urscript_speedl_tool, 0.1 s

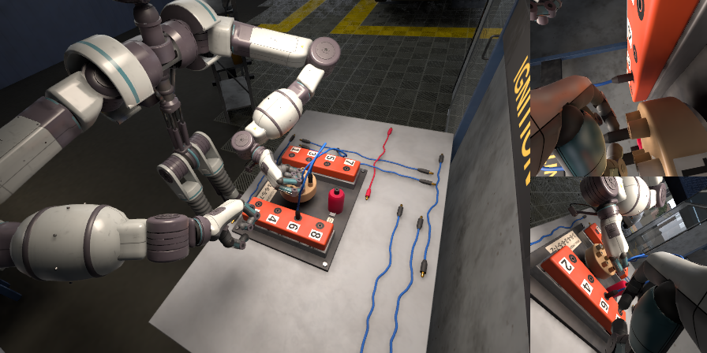R -121 617 404, 46 89 0, 45 -23 86, 6, tips 24 39 133, 26 77 135, 8 54 93. L 45 671 626, 93 38 -4, -2 13 99, 8, tips 20 -40 132, 27 -79 136, 9 -56 78. Base. Camera 807, -10 70 70, 99 14 0

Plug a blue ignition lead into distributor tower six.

speedl(in_tool([0.000, 0.000, 0.000, 0.00, 0.00, 0.00]), a=5) # right
rq_move(243) # right
set_thumb([0.000, 0.000, 0.000]) # right
set_index([0.000, 0.000, 0.000]) # right
set_middle([0.000, 0.000, 0.000]) # right
speedl(in_tool([-0.005, 0.004, -0.067, -0.02, 0.03, 0.02]), a=5) # left
rq_move(239) # left
set_thumb([0.000, 0.000, 0.000]) # left
set_index([0.002, 0.009, -0.004]) # left
set_middle([0.000, 0.000, 0.000]) # left
set_base([0.000, 0.000, 0.00])
